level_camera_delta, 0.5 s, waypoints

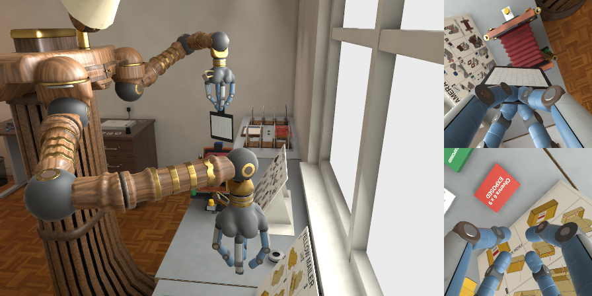R 40 596 741, 0 100 0, 99 0 -15, 36, tips 0 -28 179, 28 0 179, 0 28 179, -28 0 179. L -14 340 1488, 0 100 -1, -98 0 -19, 3, tips 0 10 179, 10 1 178, -1 -12 177, -12 -2 178. Base. Camera 835, -1 34 94, 100 2 0

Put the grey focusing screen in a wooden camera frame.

R500500499500500500500t500500500i501500500m500500500r500500500 L463517399499460502497t499477484i470497477m507526482r528511480 B500500500
